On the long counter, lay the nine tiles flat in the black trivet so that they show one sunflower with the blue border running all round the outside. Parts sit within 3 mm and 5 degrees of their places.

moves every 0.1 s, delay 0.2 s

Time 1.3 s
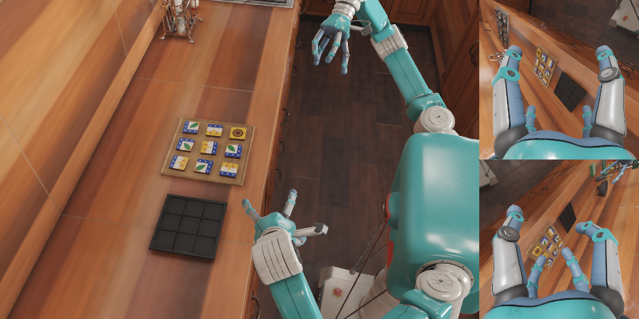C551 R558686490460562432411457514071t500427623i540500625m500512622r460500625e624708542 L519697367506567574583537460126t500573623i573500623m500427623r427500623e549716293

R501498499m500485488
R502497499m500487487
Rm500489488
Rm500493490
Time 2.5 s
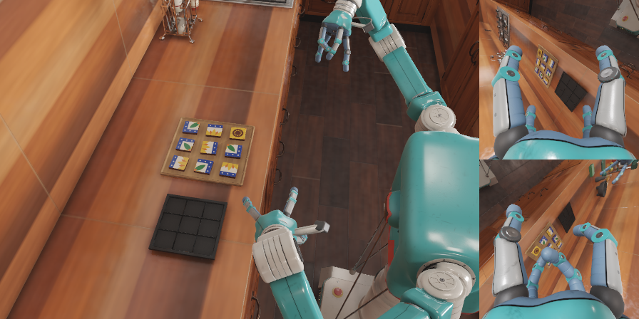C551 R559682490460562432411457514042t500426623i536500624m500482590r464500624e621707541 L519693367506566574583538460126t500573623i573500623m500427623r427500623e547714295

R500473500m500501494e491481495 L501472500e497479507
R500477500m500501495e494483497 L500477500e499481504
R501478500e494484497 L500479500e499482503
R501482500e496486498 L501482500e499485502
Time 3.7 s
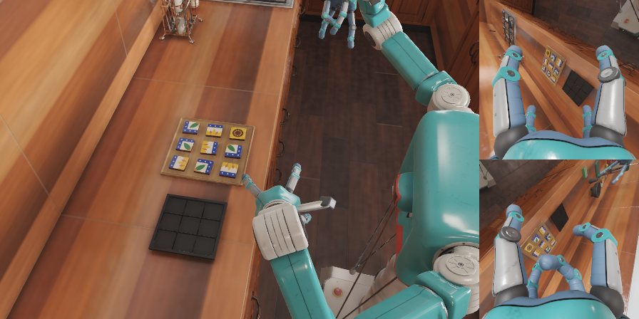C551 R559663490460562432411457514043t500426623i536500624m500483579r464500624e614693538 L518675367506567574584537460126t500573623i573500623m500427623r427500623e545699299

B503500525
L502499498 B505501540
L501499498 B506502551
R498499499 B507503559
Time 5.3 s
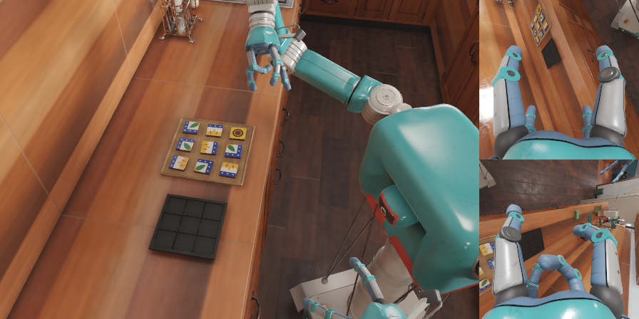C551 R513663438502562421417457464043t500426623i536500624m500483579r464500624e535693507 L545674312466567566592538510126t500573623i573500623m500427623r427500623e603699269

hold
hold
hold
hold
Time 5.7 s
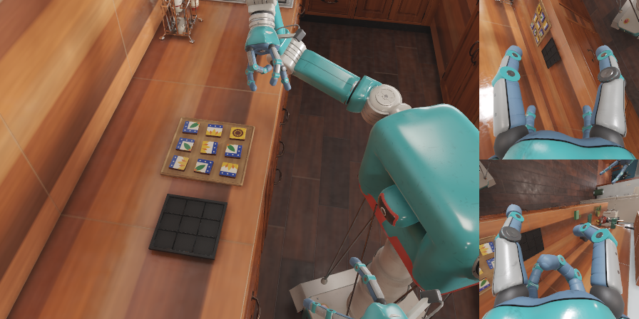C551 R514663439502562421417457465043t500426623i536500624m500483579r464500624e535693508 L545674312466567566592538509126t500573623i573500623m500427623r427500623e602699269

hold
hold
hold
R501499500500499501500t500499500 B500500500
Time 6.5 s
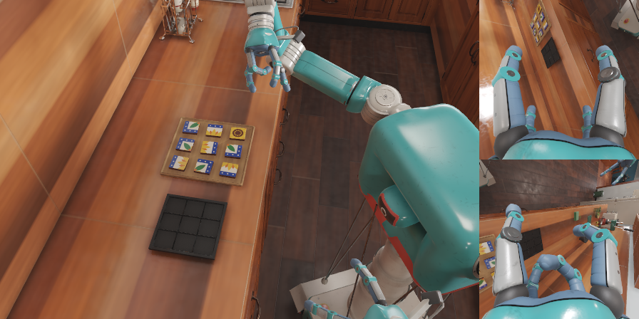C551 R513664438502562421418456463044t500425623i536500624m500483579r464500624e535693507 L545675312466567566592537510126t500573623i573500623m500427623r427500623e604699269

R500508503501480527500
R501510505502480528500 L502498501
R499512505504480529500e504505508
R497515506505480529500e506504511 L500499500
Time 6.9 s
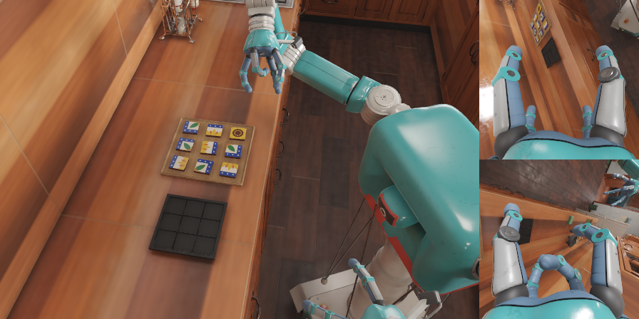C551 R513665439501562422443436448045t500424622i536500624m500483579r464500624e536695509 L544675312466567566592537510126t500573623i573500623m500427623r427500623e603699269

R497516507506480529500e504509509 L502498500
R497517507506480529500e505508510
R497518508507480529500e507506512
R496520510509480528500e507510512 L501499500
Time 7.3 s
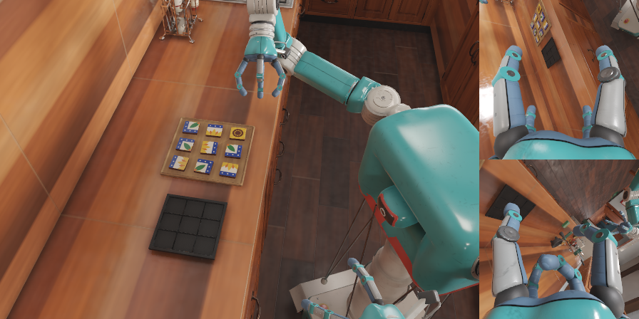C551 R512673442495567426499426433045t500424622i536500624m500483579r464500624e537698513 L544674312466567566592537510126t500573623i573500623m500427623r427500623e602699269

R495521511510480528500
R496523511511480527500e508510512
R496525512512479526500e513507517
R496525514514479526500
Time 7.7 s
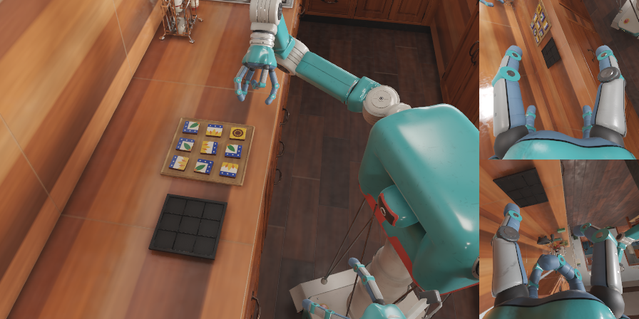C551 R509682446487572432549445432045t500424622i536500624m500483579r464500624e540702518 L544674312466567566592537510126t500573623i573500623m500427623r427500623e602699269

R495526516515480525500
R495529517516480524500
R495531518518480524500 L501499500
R495533521519480523500
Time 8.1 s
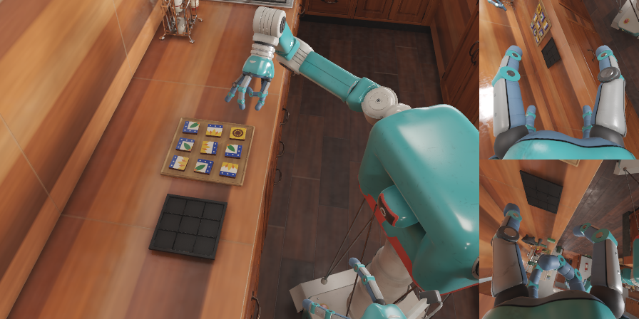C551 R507694452477578442582484446045t500424622i536500624m500483579r464500624e545707524 L544674312466567566592537510126t500573623i573500623m500427623r427500623e602699269

R494537525521482521500
R494541528523485520500
R494543531522491517500
R495544534520498513500
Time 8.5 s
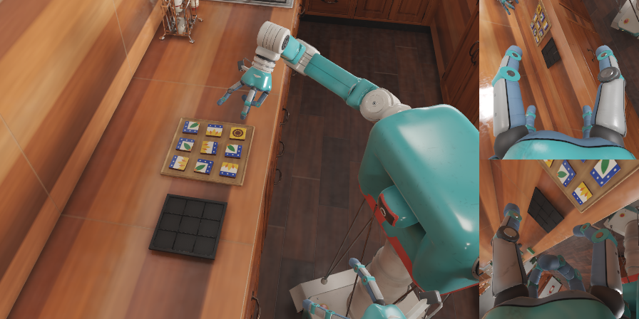C551 R504710462464582456593527474045t500424622i536500624m500483579r464500624e552714531 L544674312466567567592537509126t500573623i573500623m500427623r427500623e602699269

R496544536518504511500
R497544536516509510500
R498544536514511509500
R499543535513511508500
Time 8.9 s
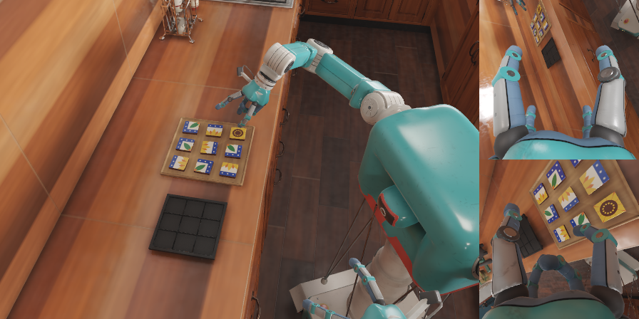C551 R501730477448583480585552491045t500424622i536500624m500483579r464500624e565720540 L544674312466567567592537509126t500573623i573500623m500427623r427500623e602699269

R500541527510508506500e521518506
R502537517507505504500e516519503
R502527509e511515501
R501517503501501501500
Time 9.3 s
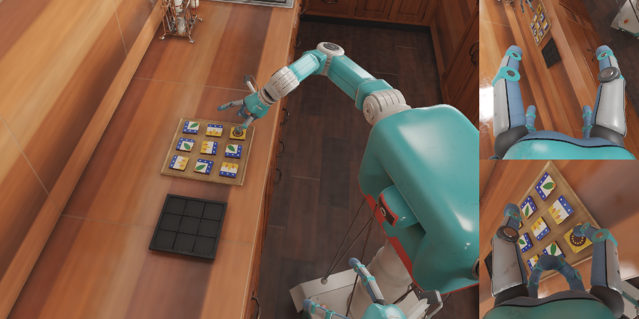C551 R500749492437577504577563490045t500424622i536500624m500483579r464500624e577727544 L544674312466567567592537509126t500573623i573500623m500427623r427500623e602699269

R501508500
R501502500
R500499500
hold
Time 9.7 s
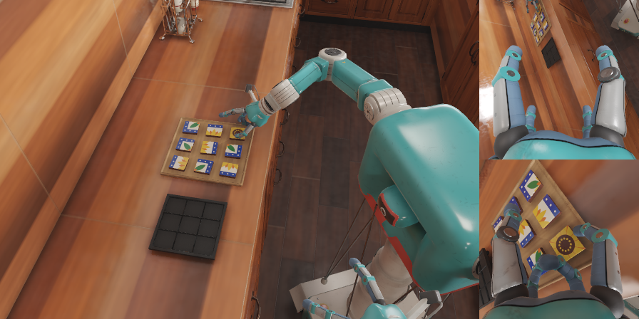C551 R500758495436576508575565491045t500424622i536500624m500483579r464500624e580732545 L544674312466567566592537510126t500573623i573500623m500427623r427500623e602699269

hold
hold
R500504500500500499500
R500508500
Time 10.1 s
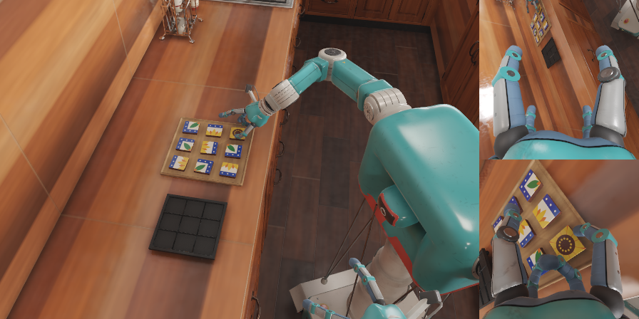C551 R500758494436576508575565490045t500424622i536500624m500483579r464500624e580732545 L544674312466567566592537510126t500573623i573500623m500427623r427500623e602699269

R500508501
R501508501
R501507500
R500505500
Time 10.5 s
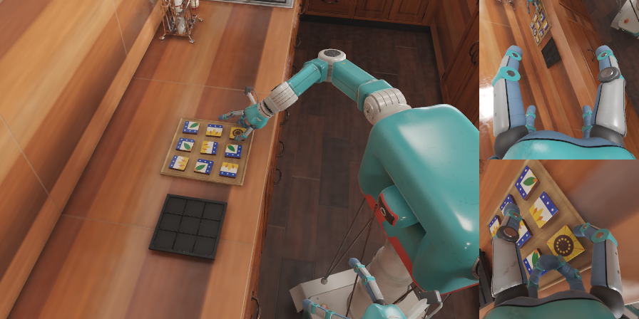C551 R500761494436577508576564491045t500424622i536500624m500483579r464500624e580733544 L544674312466567566592537510126t500573623i573500623m500427623r427500623e602699269

R500503500
R501501500
R501500500
hold
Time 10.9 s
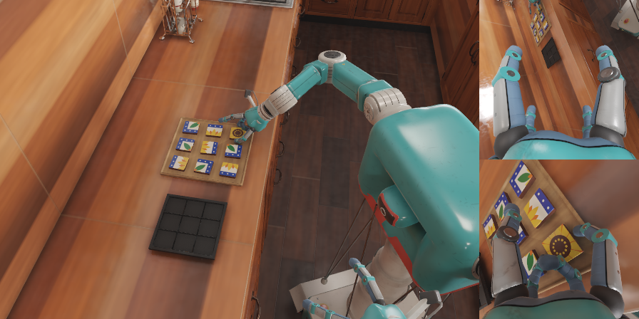C551 R500764495436577508576564490045t500424622i536500624m500483579r464500624e581734544 L544674312466567566592537510126t500573623i573500623m500427623r427500623e602699269

hold
hold
Ri495500501r505500501
hold
Ri495500501r505500501
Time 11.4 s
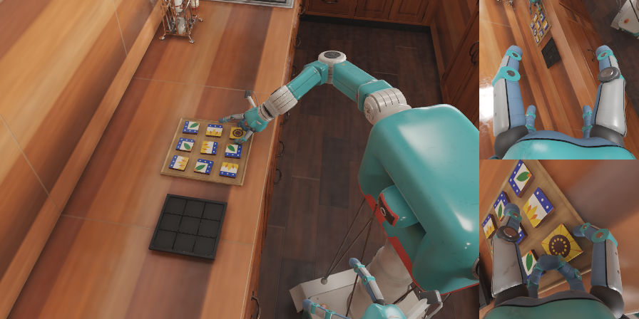C551 R500765495436577508576564490045t500424622i536500624m500483579r464500624e581734544 L544674312466567566592537510126t500573623i573500623m500427623r427500623e602699269

Ri494500500r506500500
Ri493500500r507500500
Ri493500499r507500499
Ri493500499r507500499
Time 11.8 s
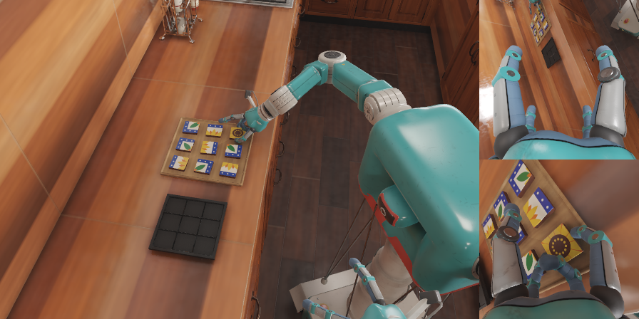C551 R500764495436577508576564490045t500424622i531500625m500483579r469500625e581734544 L544674312466567566592537510126t500573623i573500623m500427623r427500623e602699269

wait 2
R500491497
R498482492
R492479479499501500500e473497490
R487480467e459505480
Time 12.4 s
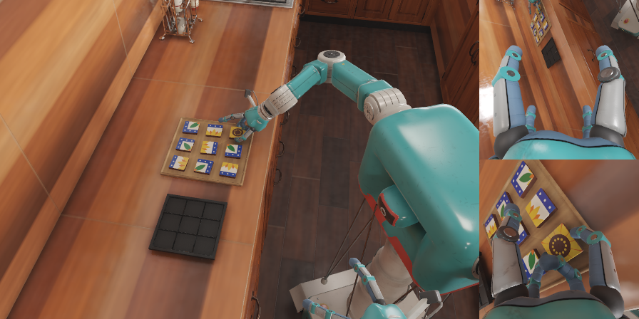C551 R500763494436577508576564491045t500424622i531500625m500483579r469500625e580734544 L544674312466567566592537510126t500573623i573500623m500427623r427500623e602699269

R484484459500501500500e452509472
R484488455e451511465
R483490454e454511460
R483491453
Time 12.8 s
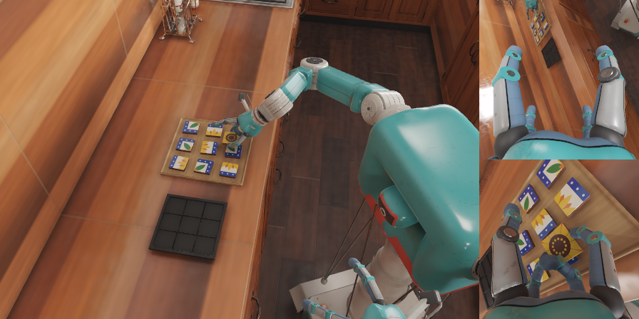C551 R494756481437577508576564489045t500424622i531500625m500483579r469500625e564735536 L544674312466567566592537510126t500573623i573500623m500427623r427500623e602699269

R483492454499501500500
R483493453
R483495453500501501500
R483496454
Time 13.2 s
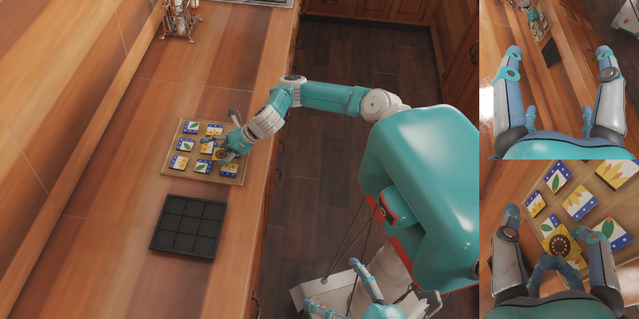C551 R487752460437577509576564489045t500424622i531500625m500483579r469500625e545738518 L544674312466567566592537510126t500573623i573500623m500427623r427500623e602699269

R483496454
R484496454499501500500
R484498454e485498453
R483499453e488497452
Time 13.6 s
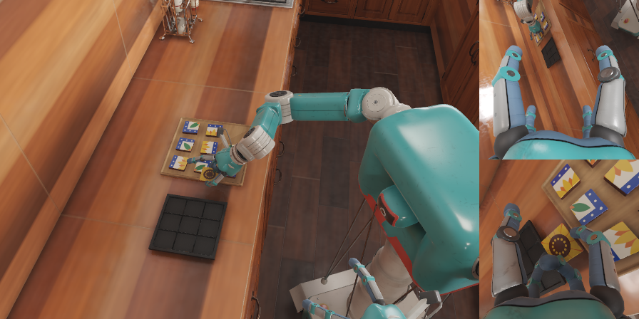C551 R478751437437577510576564488045t500424622i531500625m500483579r469500625e533738498 L544674312466567566592537510126t500573623i573500623m500427623r427500623e602699269

R483500454
R484501455500501501500
R486503460
R489505467
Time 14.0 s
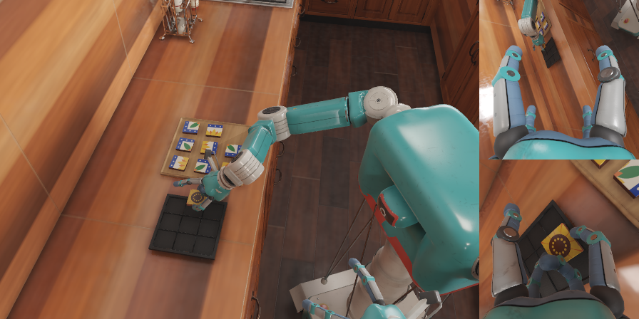C551 R470752417437577511576564487045t500424622i531500625m500483579r469500625e528736478 L544674312466567566592537510126t500573623i573500623m500427623r427500623e602699269

R493508479
R497508490
R500504497
R501501500
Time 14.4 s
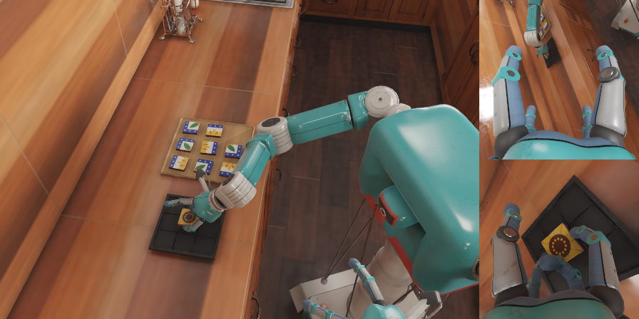C551 R466754404437577511575564487045t500424622i531500625m500483579r469500625e527733463 L544674312466567566592537510126t500573623i573500623m500427623r427500623e602699269

hold
hold
hold
R501506501
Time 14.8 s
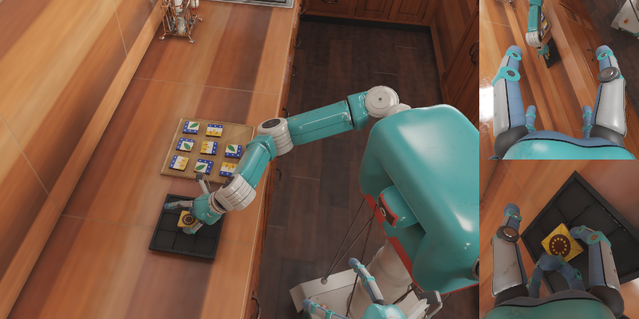C551 R465756404436576511575564487045t500424622i531500625m500483579r469500625e527734462 L544674312466567566592537510126t500573623i573500623m500427623r427500623e602699269

R501512501
R501511500
R501507500
R501503500
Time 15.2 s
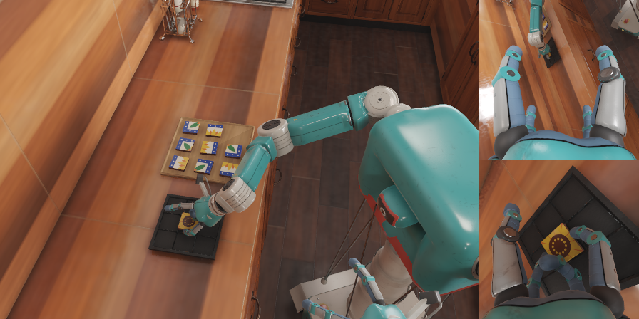C551 R465760404437577511575564487045t500424622i531500625m500483579r469500625e528735463 L544674312466567566592537510126t500573623i573500623m500427623r427500623e602699269

hold
R501499500
hold
hold
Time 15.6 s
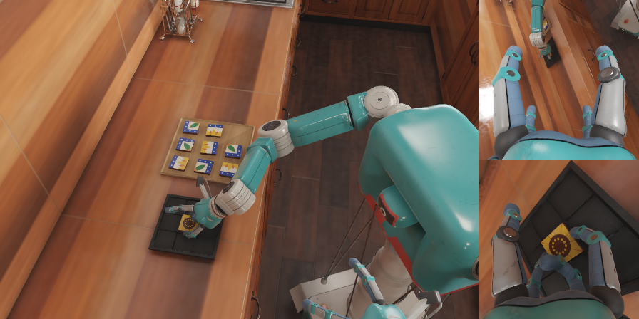C551 R465762404437576511575564487045t500424622i531500625m500483579r469500625e528737463 L544674312466567566592537510126t500573623i573500623m500427623r427500623e602699269

Ri505500500r495500500
Ri507500500r493500500
Ri507500500r493500500
hold
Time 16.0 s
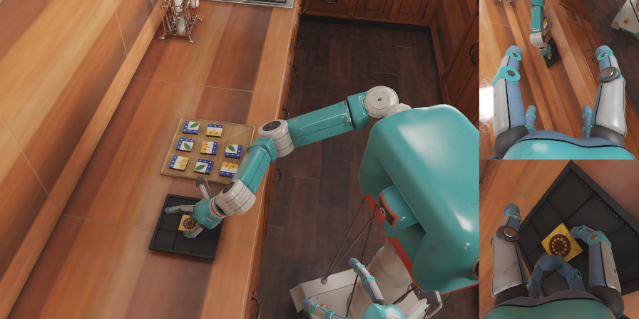C551 R465762404437576511575564487045t500424622i533500625m500483579r468500625e528737463 L544674312466567566592537510126t500573623i573500623m500427623r427500623e602699269

Ri501500499r499500499
hold
Ri499500499r501500499
Ri499500499r501500499
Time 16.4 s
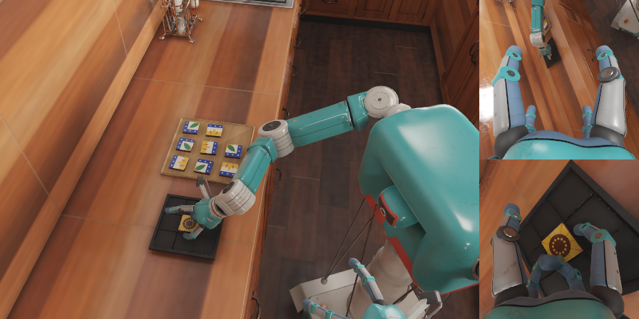C551 R465762404437577511575564487045t500424622i538500625m500483579r462500625e528737463 L544674312466567566592537510126t500573623i573500623m500427623r427500623e602699269

hold
Ri500500499r500500499
hold
hold
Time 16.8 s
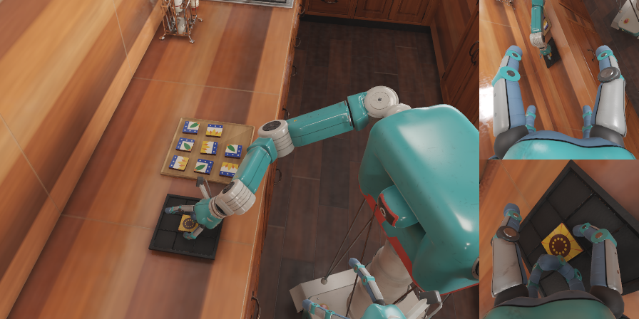C551 R465762404437577511575564487045t500424622i536500624m500483579r464500624e528737463 L544674312466567566592537510126t500573623i573500623m500427623r427500623e602699269

R501493501
R500487502
R499482509
R497481519
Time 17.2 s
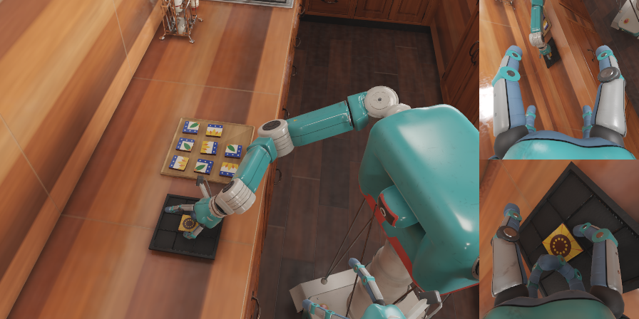C551 R465760404437576511575564487045t500424622i536500623m500483579r464500623e528736463 L544674312466567566592537510126t500573623i573500623m500427623r427500623e602699269

R494484534500501500500
R491489545500502500500
R490493551500502500500
R490495551500502501500
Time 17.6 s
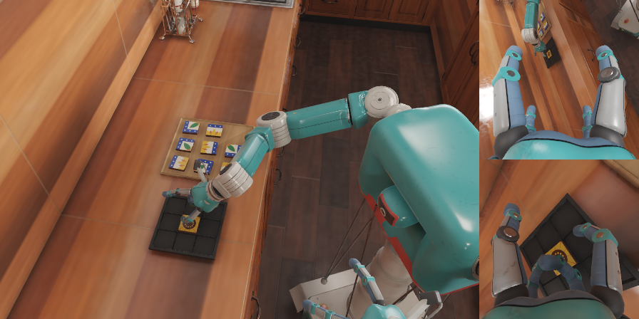C551 R463754412436576511575565486045t500424622i536500623m500483579r464500623e527734469 L544674312466567567592537510126t500573623i573500623m500427623r427500623e602699269

R490498551500502501500
R489500551
R489502551500502500500e511504534
R490504550
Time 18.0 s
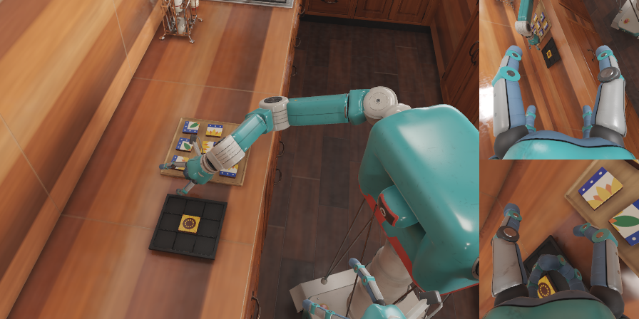C551 R458753437436576513574565484045t500424622i536500623m500483579r464500623e528734487 L544674312466567567592537510126t500573623i573500623m500427623r427500623e602699269

R492508545501502501500
R493511537
R496512522500501500500
R499511510
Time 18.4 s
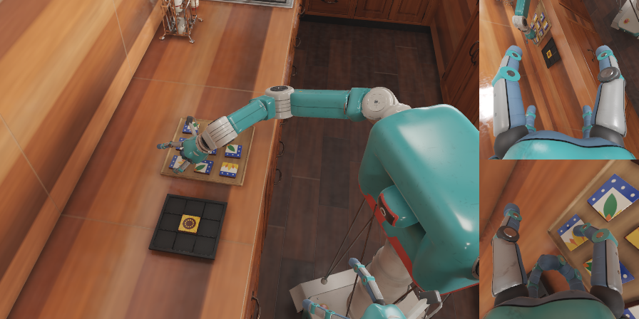C551 R454755456436576515574565482045t500424622i536500623m500483579r464500623e533735501 L544674312466567567592537510126t500573623i573500623m500427623r427500623e602699269

R500507503
hold
hold
hold
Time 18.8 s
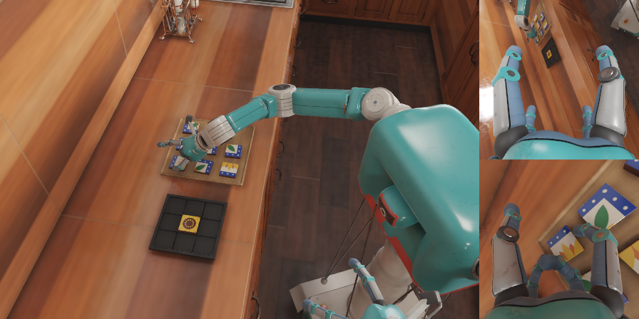C551 R452760462437576515573565482045t500424622i536500623m500483579r464500623e536736505 L544674312466567566592537510126t500573623i573500623m500427623r427500623e602699269

hold
hold
R501503499500500501500
R501507499
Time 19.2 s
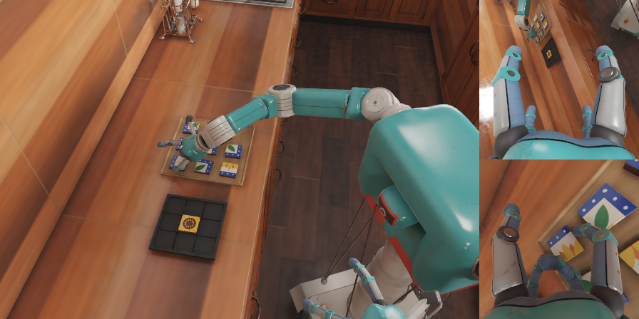C551 R452760462437576516573565482045t500424622i536500623m500483579r464500623e536736504 L544674312466567566592537510126t500573623i573500623m500427623r427500623e602699269

R501508500
R500506500
R501503500
hold
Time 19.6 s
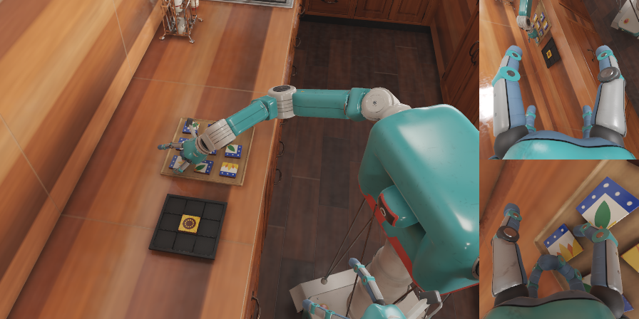C551 R452763462436575515573566482045t500424622i536500623m500483579r464500623e536738505 L544674312466567566592537510126t500573623i573500623m500427623r427500623e602699269

R501499501
hold
hold
hold
